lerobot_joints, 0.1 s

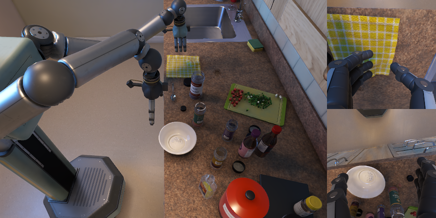R joints 122 -9 -117 70 -70 40 79, 554 83 163, 0 0 -100, 0 100 0, 126, tips 0 -75 145, 23 74 147, 0 74 147, -23 74 147. L joints 56 26 18 58 -2 -112 -118, 652 582 104, 9 5 -99, -2 100 5, 33, tips 0 26 145, 23 -25 147, 0 -24 147, -23 -25 147. Torso joints 737. Camera 651 -460 828, -7 62 -78, 100 8 -2
{"right_j1.pos": 121.9, "right_j2.pos": -9.4, "right_j3.pos": -117.1, "right_j4.pos": 70.0, "right_j5.pos": -70.4, "right_j6.pos": 40.4, "right_j7.pos": 78.8, "right_grip.pos": 100, "right_thumb_x.pos": 0.0, "right_thumb_y.pos": -75.3, "right_thumb_z.pos": 145.1, "right_index_x.pos": 23.0, "right_index_y.pos": 73.6, "right_index_z.pos": 146.7, "right_middle_x.pos": 0.0, "right_middle_y.pos": 73.6, "right_middle_z.pos": 146.7, "right_ring_x.pos": -23.0, "right_ring_y.pos": 73.6, "right_ring_z.pos": 146.7, "left_j1.pos": 56.4, "left_j2.pos": 26.2, "left_j3.pos": 17.6, "left_j4.pos": 58.1, "left_j5.pos": -2.2, "left_j6.pos": -112.1, "left_j7.pos": -118.2, "left_grip.pos": 26, "left_thumb_x.pos": 0.0, "left_thumb_y.pos": 26.1, "left_thumb_z.pos": 144.9, "left_index_x.pos": 23.0, "left_index_y.pos": -24.5, "left_index_z.pos": 146.7, "left_middle_x.pos": 0.0, "left_middle_y.pos": -24.2, "left_middle_z.pos": 147.0, "left_ring_x.pos": -23.0, "left_ring_y.pos": -24.6, "left_ring_z.pos": 146.7, "t1.pos": 736.9}

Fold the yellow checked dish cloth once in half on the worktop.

{"right_j1.pos": 121.9, "right_j2.pos": -9.5, "right_j3.pos": -117.1, "right_j4.pos": 69.9, "right_j5.pos": -70.4, "right_j6.pos": 40.4, "right_j7.pos": 78.7, "right_grip.pos": 100, "right_thumb_x.pos": 0.0, "right_thumb_y.pos": -75.3, "right_thumb_z.pos": 145.1, "right_index_x.pos": 23.0, "right_index_y.pos": 73.6, "right_index_z.pos": 146.8, "right_middle_x.pos": 0.0, "right_middle_y.pos": 73.6, "right_middle_z.pos": 146.8, "right_ring_x.pos": -23.0, "right_ring_y.pos": 73.6, "right_ring_z.pos": 146.8, "left_j1.pos": 58.8, "left_j2.pos": 27.3, "left_j3.pos": 17.5, "left_j4.pos": 49.8, "left_j5.pos": -2.7, "left_j6.pos": -107.5, "left_j7.pos": -118.4, "left_grip.pos": 26, "left_thumb_x.pos": 0.0, "left_thumb_y.pos": 25.8, "left_thumb_z.pos": 144.8, "left_index_x.pos": 23.0, "left_index_y.pos": -24.2, "left_index_z.pos": 146.7, "left_middle_x.pos": 0.0, "left_middle_y.pos": -24.3, "left_middle_z.pos": 147.0, "left_ring_x.pos": -23.0, "left_ring_y.pos": -24.2, "left_ring_z.pos": 146.6, "t1.pos": 736.9}
